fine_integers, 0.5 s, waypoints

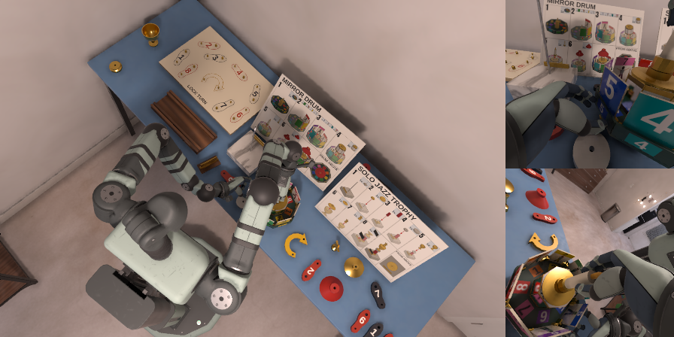R 473 -157 200, -1 1 -100, -93 -37 0, 19, tips 13 23 105, 21 55 106, 6 55 106, -8 37 47. L 454 -54 55, 21 -79 -57, -97 -26 0, 36, tips 13 -15 104, 20 -63 106, 5 -64 105, -8 -34 55. Base. Camera 20 -217 1586, 32 13 -94, 59 -80 9
47281,-15709,20031,-25925,17618,192,1917,1311,2330,10483,2073,5506,10579,564,5508,10600,-834,3667,4674,45424,-5440,5463,18833,-14498,9788,3606,1347,-1477,10450,2018,-6308,10594,527,-6379,10496,-833,-3380,5546,0,0,0

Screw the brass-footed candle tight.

47163,-15725,19958,-31282,1943,64,3042,1311,1730,10383,1969,6036,10551,564,6108,10500,-829,3476,5305,45423,-5554,5461,18816,-14495,9781,3558,1494,-1527,10488,2031,-6404,10501,524,-6399,10502,-831,-3381,5557,0,-7,-4
